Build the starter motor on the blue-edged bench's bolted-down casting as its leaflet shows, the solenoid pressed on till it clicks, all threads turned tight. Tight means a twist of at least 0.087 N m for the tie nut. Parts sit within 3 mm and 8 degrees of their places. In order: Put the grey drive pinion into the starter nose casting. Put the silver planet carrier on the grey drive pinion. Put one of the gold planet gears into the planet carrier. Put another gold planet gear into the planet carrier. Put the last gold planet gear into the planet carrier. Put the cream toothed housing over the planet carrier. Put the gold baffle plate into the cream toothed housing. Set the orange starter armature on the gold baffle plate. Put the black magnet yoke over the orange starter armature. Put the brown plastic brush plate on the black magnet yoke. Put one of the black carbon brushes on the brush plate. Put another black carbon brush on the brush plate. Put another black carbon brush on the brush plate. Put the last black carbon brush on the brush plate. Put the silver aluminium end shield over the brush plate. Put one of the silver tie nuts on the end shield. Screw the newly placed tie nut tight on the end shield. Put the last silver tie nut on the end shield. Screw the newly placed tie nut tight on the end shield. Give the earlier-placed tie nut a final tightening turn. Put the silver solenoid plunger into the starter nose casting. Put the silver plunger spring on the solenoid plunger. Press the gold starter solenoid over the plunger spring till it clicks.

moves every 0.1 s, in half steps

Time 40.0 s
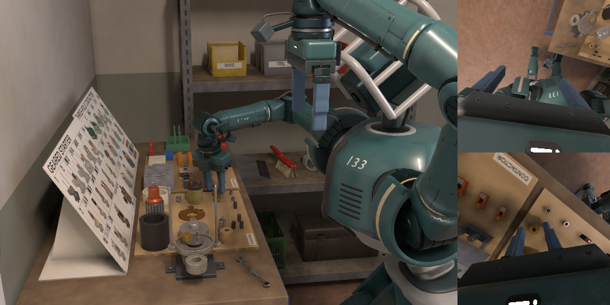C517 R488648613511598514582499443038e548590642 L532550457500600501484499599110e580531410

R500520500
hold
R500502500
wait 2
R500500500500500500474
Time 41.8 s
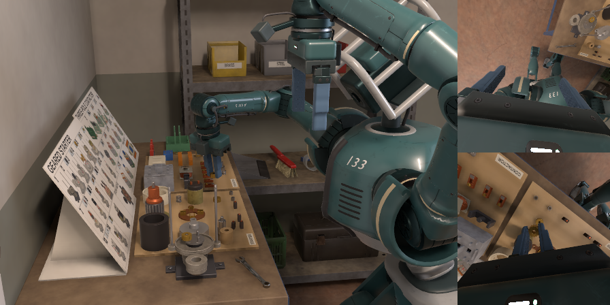C517 R488630602511598515581500442019e543585640 L532550457500600501484500599110e580531411

R493452406500502498500e442454469
R491460402498504500500e442452463
R491468398498504500500e440452455
R491470398e440454449
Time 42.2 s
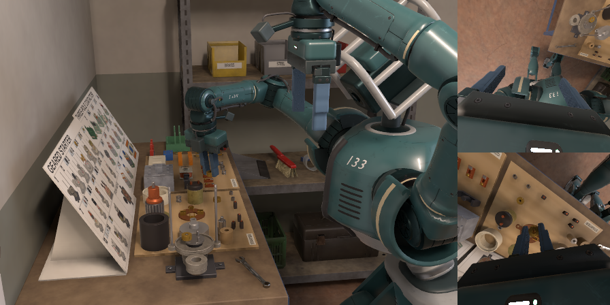C517 R486622581511598514580499440019e530575632 L532550457500600500484500599110e580531410

R491472396498504500500e441452441
R493474396
R491474398500504500500
R491474398
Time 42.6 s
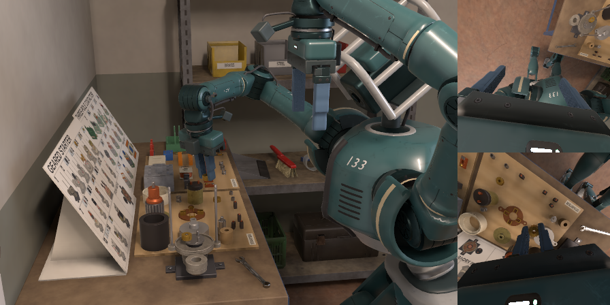C517 R485616559512598514578499438019e518566618 L532550457500600501484500599110e580531411

R491472396498502500500
R491474396498502500500e459464418
R491476396500504500500
R491482394
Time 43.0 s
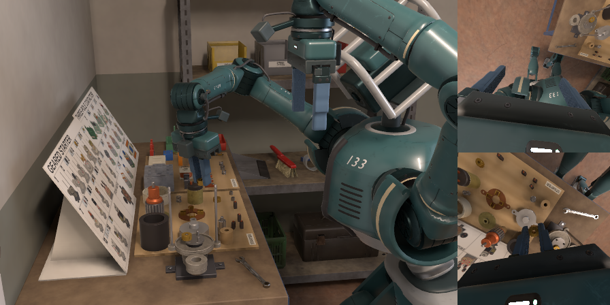C517 R483611536513598514577499436019e509558600 L532550457500600500484500599110e580531410

R491494394498502500500
R491516402498502502500
R493546418498504502500
R495566444
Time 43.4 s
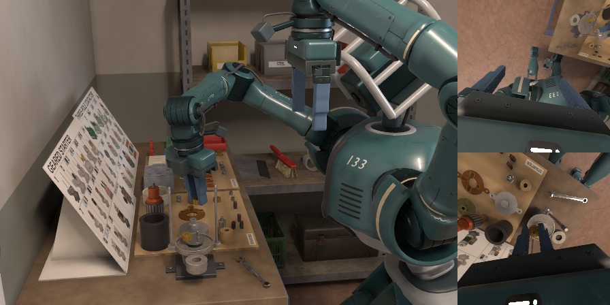C517 R482617517513598513576499435019e502558582 L532550457500600501484500599110e580531410

R498572474e484524476
R498560494500500500500
R500540500
R500522500
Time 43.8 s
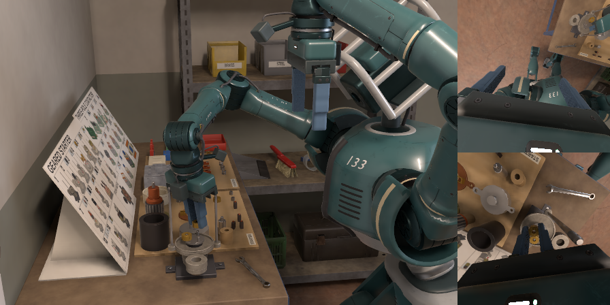C517 R482628515513598513576499435019e500563579 L532550457500600501484499599110e580531410

hold
hold
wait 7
R500502500
R500504500
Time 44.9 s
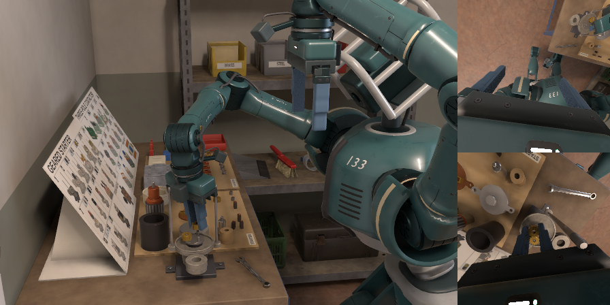C517 R482628515512598513576499435019e499563579 L532550457500600501484499599110e580531410

R500506500
R500508500
R500508500
R500506500
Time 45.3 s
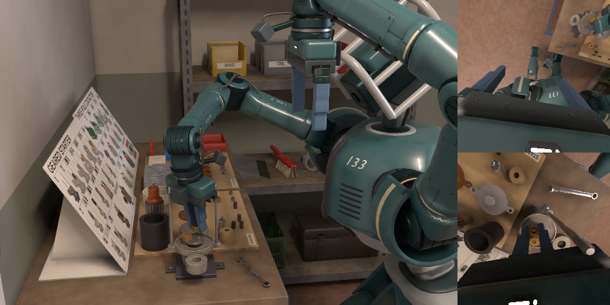C517 R482630515513598513576499435019e499564579 L532550457500600501484499599110e580531410

hold
R500502500
R500504500
R500504500
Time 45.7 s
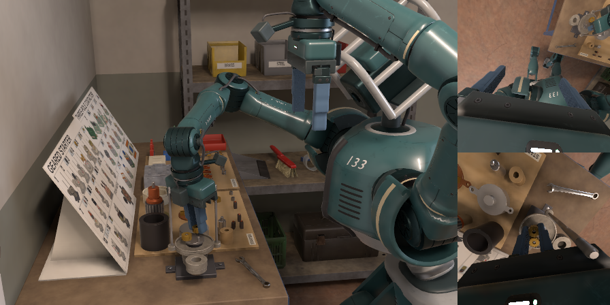C517 R482630515512598513576499435019e499564579 L532550457500600501484499599110e580531410

R500506500
R500508500
R500508500
R500506500
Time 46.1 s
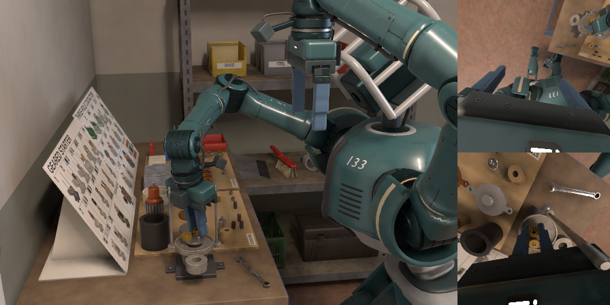C517 R482632515512598513576499435019e499565579 L532550457500600501484499599110e580531410

R500506500
hold
R500502500
hold
hold
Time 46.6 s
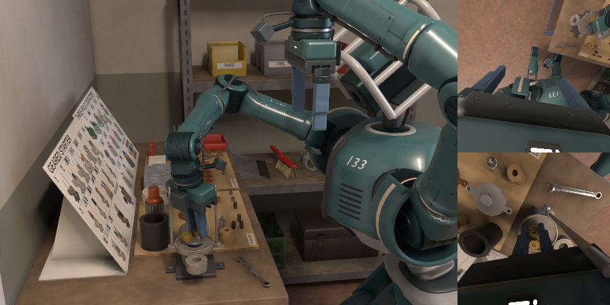C517 R482633515512598513576499435019e498565579 L532550457500600501484499599110e580531410

R500502500500500500519
hold
hold
R500500500
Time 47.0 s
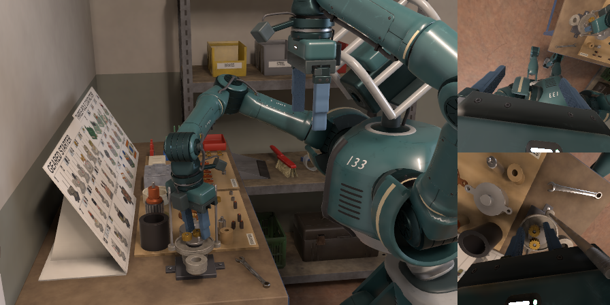C517 R482633515512598513576499435038e498565579 L532550457500600501484500599110e580531410

hold
hold
R500490500
R500474500
R500456500
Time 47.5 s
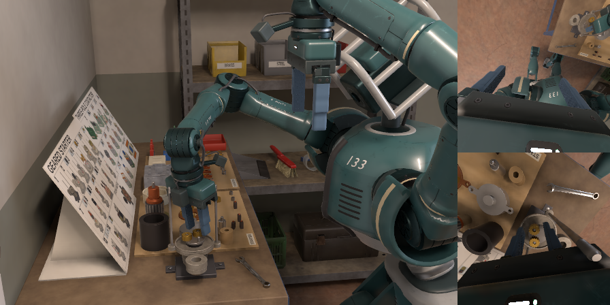C517 R482629515512598513576499435038e499564579 L532550457500600501484499599110e580531410

R500440500
R500430500
R500422500
R500420500
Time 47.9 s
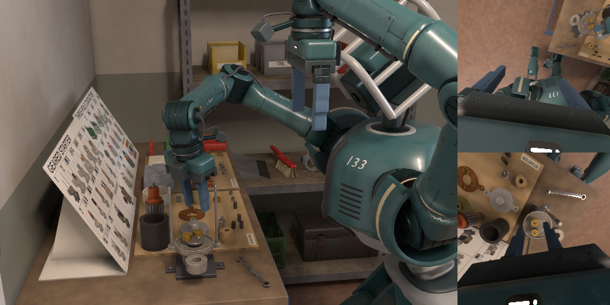C517 R482614515512598513576499435038e501559579 L532550457500600501484499599110e580531410

R500418500e518464492
R500416504500496500500e520464492
R502410512502490498500e524462494
R504424536504484498500e530460512
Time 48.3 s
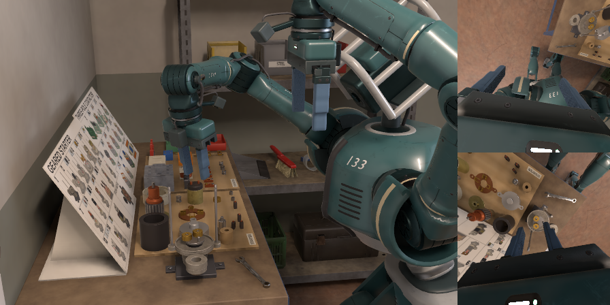C517 R482596517512598514579499438038e506551578 L532550457500600501484499599110e580531410

R509452570504476498500e538460544
R513484596504472496500e539474570
R513510604504470496500e533496582
R511528604506470496500e533502582
